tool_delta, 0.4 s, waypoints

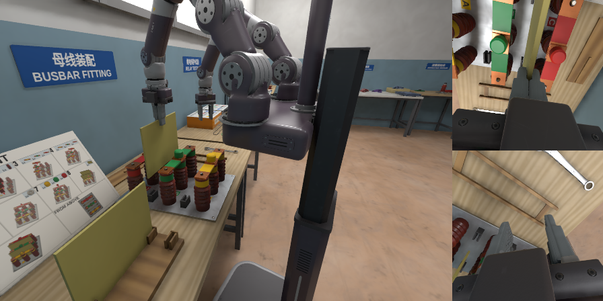R -104 270 1089, -1 100 0, 87 1 49, 47. L -246 211 774, 0 100 1, -97 -1 25, 5. Base. Camera 1351, 0 39 92, 100 -1 0

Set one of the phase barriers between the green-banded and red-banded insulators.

R500500500500500500500 L494501553500500500495 B500500499
